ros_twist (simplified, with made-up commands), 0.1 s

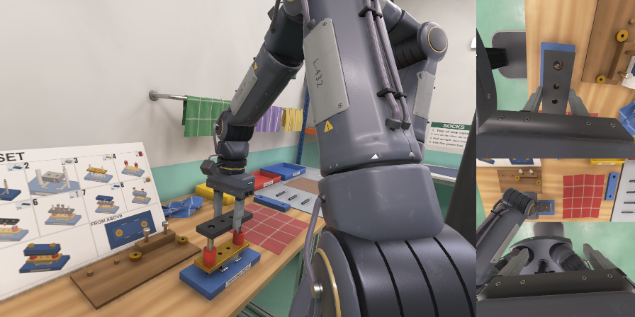R 283 -126 485, 0 0 -100, 0 -100 0, 110. L 384 -27 138, 0 0 -100, 100 -9 0, 50. Base. Camera 87 443 406, 50 -84 -20, -84 -53 9

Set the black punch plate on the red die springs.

right_twist: {linear: {x: 0.000, y: 0.000, z: 0.000}, angular: {x: 0.00, y: 0.00, z: 0.00}}
right_gripper: {position: 0.110}
left_twist: {linear: {x: -0.001, y: -0.001, z: -0.018}, angular: {x: 0.00, y: 0.00, z: 0.00}}
left_gripper: {position: 0.040}
cmd_vel: {linear: {x: 0.000, y: 0.000}, angular: {z: 0.00}}
